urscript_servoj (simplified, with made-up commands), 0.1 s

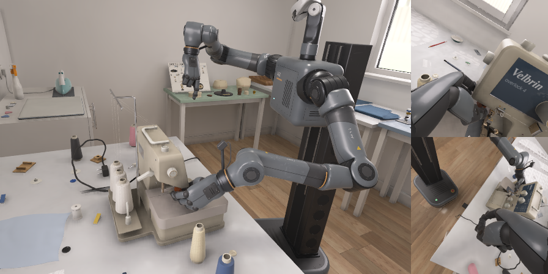R joints 83 52 -53 109 97 -101 -30, 520 -89 1073, 22 -52 -83, -16 82 -55, 0, tips 35 77 95, 30 110 121, 6 40 65, -13 38 60. L joints -12 43 6 114 42 -44 85, 573 397 861, 55 -66 -51, -65 -72 24, 6, tips 16 -30 124, 25 -60 125, 6 -45 64, -14 -43 57. Torso joints 595. Base. Camera 605 1051 1312, -14 -91 -38, -99 12 6
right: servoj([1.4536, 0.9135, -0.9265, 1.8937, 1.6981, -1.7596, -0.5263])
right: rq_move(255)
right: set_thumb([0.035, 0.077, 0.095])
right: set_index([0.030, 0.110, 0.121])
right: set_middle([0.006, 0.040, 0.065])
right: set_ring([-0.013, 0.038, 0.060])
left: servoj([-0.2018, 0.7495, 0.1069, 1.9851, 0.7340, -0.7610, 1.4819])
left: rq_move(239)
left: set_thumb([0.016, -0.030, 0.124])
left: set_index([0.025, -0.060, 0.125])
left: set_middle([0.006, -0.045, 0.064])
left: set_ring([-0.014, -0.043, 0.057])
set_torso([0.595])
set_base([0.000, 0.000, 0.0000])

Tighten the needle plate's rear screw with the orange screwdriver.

right: servoj([1.4547, 0.9103, -0.9283, 1.8887, 1.6972, -1.7603, -0.5280])
right: set_thumb([0.035, 0.077, 0.094])
right: set_index([0.029, 0.110, 0.121])
left: servoj([-0.1747, 0.8944, 0.1060, 1.9016, 1.0950, -0.7228, 1.2187])
left: rq_move(255)
left: set_thumb([0.022, -0.054, 0.115])
left: set_index([0.023, -0.037, 0.115])
left: set_ring([-0.013, -0.043, 0.057])
set_base([0.000, 0.000, -0.0004])
